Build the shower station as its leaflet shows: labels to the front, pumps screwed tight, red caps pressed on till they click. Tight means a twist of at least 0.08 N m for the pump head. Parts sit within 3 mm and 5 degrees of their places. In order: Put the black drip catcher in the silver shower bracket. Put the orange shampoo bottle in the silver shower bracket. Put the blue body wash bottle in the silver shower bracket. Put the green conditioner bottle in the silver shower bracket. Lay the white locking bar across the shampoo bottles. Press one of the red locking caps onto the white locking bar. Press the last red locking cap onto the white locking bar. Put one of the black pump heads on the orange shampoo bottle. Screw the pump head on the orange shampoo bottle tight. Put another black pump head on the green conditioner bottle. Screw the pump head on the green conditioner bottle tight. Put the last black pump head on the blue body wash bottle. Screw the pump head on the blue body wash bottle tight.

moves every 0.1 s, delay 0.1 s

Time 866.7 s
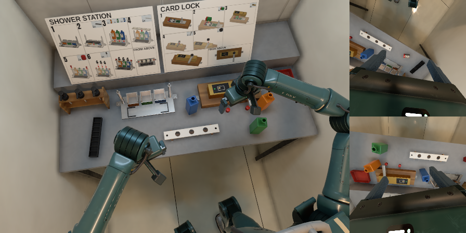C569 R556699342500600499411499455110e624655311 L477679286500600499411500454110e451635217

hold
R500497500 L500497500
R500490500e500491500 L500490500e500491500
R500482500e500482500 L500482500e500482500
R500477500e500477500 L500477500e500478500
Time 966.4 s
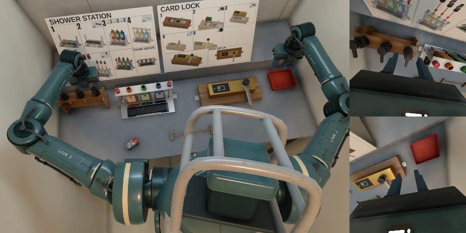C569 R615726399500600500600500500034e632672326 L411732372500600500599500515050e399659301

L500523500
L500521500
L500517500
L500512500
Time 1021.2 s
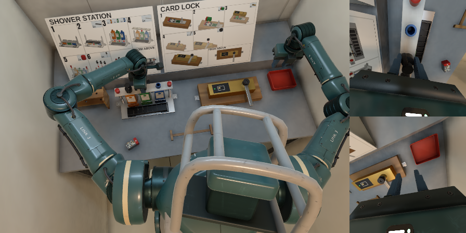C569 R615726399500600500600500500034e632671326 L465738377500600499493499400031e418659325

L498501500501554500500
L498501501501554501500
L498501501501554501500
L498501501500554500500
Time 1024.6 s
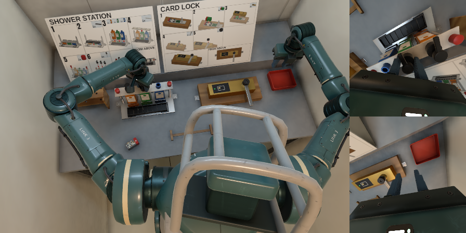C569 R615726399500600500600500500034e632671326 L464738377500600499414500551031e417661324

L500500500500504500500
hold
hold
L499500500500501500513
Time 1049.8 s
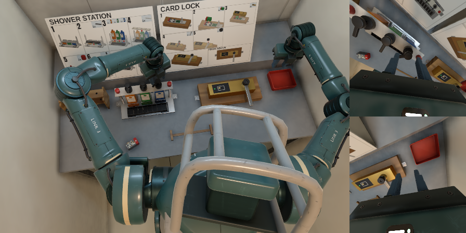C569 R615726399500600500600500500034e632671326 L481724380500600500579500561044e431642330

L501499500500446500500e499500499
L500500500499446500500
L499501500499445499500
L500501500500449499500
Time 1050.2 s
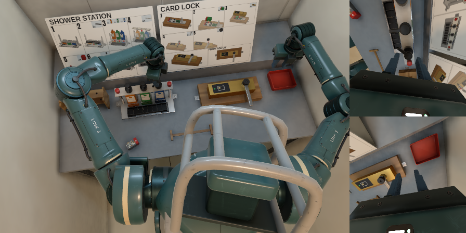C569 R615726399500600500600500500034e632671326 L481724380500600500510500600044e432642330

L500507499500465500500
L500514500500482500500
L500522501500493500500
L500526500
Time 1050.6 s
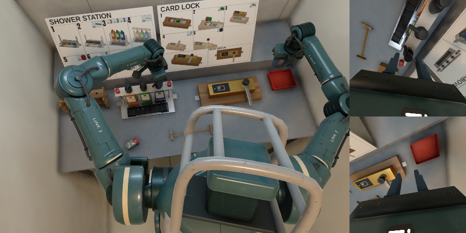C569 R615726399500600500600500500034e632671326 L481727380500600501457499590044e433641331

L500524500
L500518500500500500500
L500509500
hold
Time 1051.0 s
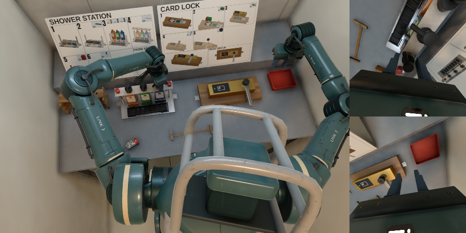C569 R615726399500600500600500500034e632671326 L481737380500600500456500590044e435646333

hold
L500500500500500500483
hold
hold
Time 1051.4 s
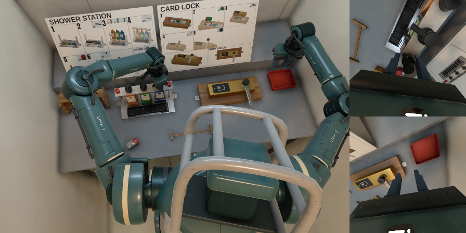C569 R615726399500600500600500500034e632671326 L481738380500600500456499590038e435646333

hold
hold
L500500500500500500494
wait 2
L500501500500508500500
L500503500500518500500
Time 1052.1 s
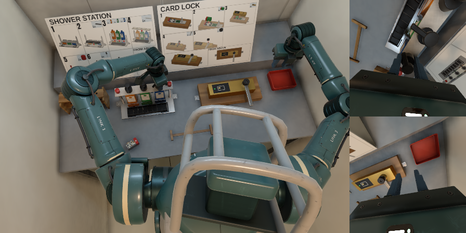C569 R615726399500600500600500500034e632671326 L481738380500600500457499590031e435646333

L500503500500533500500
L500503500500546500500
L500503500500551500500e491516499
L500502500501553500500
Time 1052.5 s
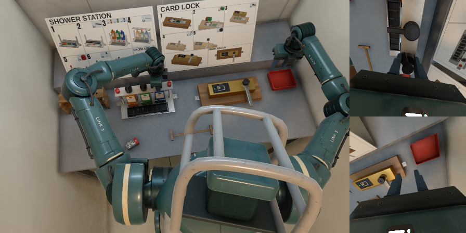C569 R615726399500600500600500500034e632671326 L481738380500600500509500600031e434648333

L500502500501553500500
L500502500501553500500
L500502500501553500500
L500502500501553500500
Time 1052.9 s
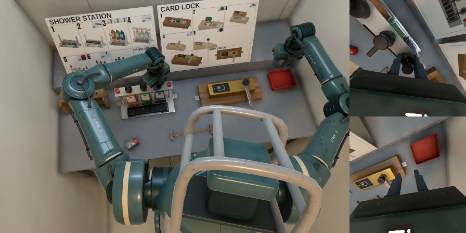C569 R615726399500600500600500500034e632671326 L481738380500600500577500564031e431653333

L500502500501554500500e499503500
L501502500500554500500
L501502500500553500500
L500502500501553500500
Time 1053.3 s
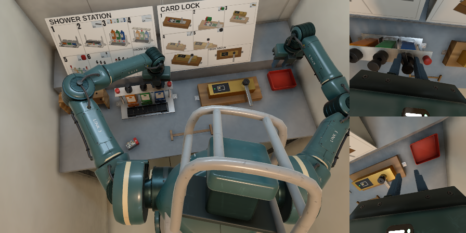C569 R615726399500600500600500500034e632672326 L481738380499600500599501490031e430655333

L500501500501553499500
L500501500500553500500e499503500
L501501500500553500500
L501501500500553500500
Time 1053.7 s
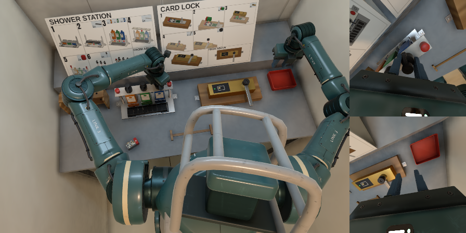C569 R615726399500600500600500500034e632672326 L481738380499600500563501422031e429657333

L500501500500553500500
L500501500500553500500e498502499
L500501500500552500500
L500501500500552500500
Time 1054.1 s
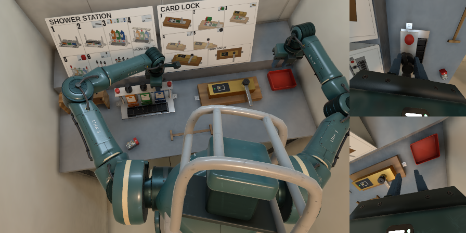C569 R615726399500600500600500500034e632671326 L481738380499600500488500401031e429658333

L500501500500553500500
L500500500501553500500e498502499
L500500500501553500500
L500500500500553500500
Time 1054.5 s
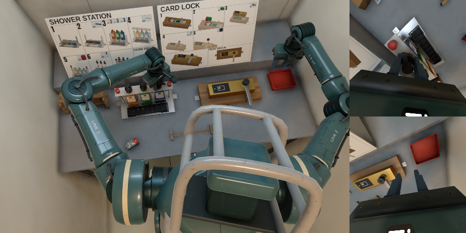C569 R615726399500600500600500500034e632671326 L481738380499600500421500438031e428660332

L500500500500553500500e500500500
L500500500500553500500
L501500500501552500500
L501500501501549500500
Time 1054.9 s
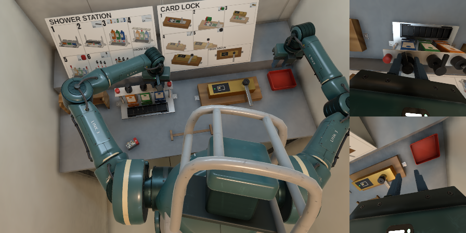C569 R615726399500600500600500500034e632671326 L481738380499600500401500512031e428660332

L501500500500531500500
L500500500500512500500
hold
hold
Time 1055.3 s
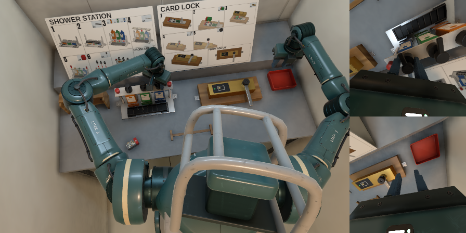C569 R615726399500600500600500500034e632671326 L481738380500600500412500548031e428661332

L500500500500501500513
hold
hold
hold
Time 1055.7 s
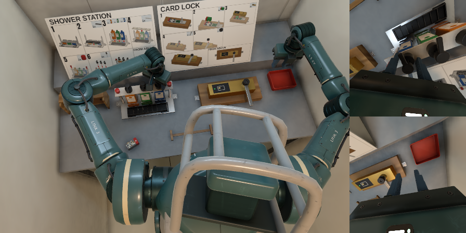C569 R615726399500600500600500500034e632671326 L481738380500600500412500548044e428661332

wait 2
L500486500
L500470500500500500526
L500457499e497478495
L500451499e497475494
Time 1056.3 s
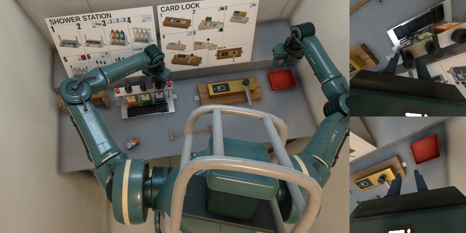C569 R615726399500600500600500500034e632671326 L481732380500600500412500548047e427658332

L500448500e498477494
L499448499e499478494
L495450494e496479491
L491455487e490481486
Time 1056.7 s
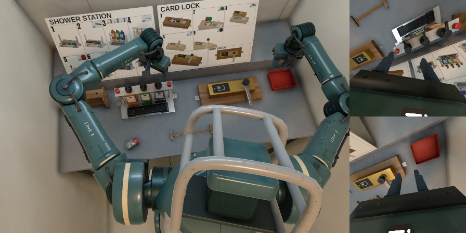C569 R615726399500600500600500500034e632671326 L481710380500600500412500548070e426648329

L483470475
L475489465
L475511466
L480528473
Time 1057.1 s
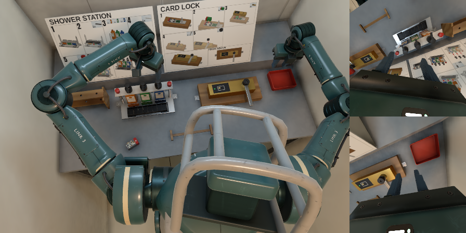C569 R615726399500600500600500500034e632672326 L474697370500600500412500548070e418643320

L489536485
L496535495
L500526500e499507502
L500517500e500502501
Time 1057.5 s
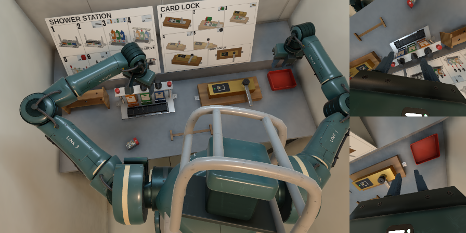C569 R615726399500600500600500500034e632672326 L468710362500600500412500548070e410650315

L500508500
hold
hold
hold
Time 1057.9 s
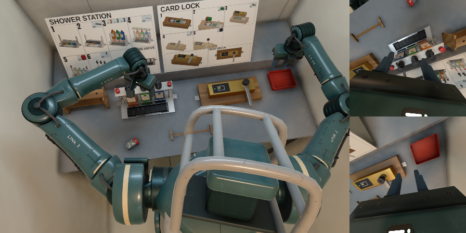C569 R615726399500600500600500500034e632672326 L468715362500600500412500548070e411650316

hold
hold
hold
hold
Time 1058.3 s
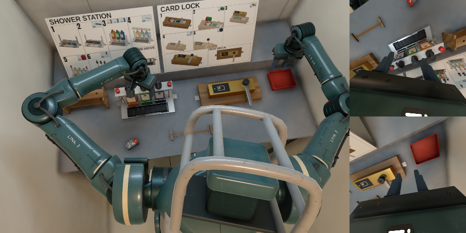C569 R615726399500600500600500500034e632671326 L468715362500600500412500548070e411650316

hold
hold
hold
hold
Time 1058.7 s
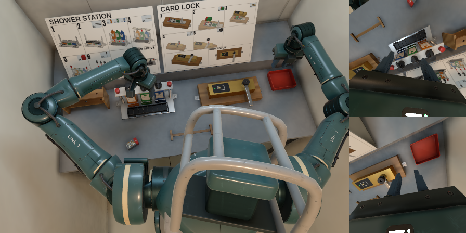C569 R615726399500600500600500500034e632671326 L468715362500600500412500548070e411650316

done
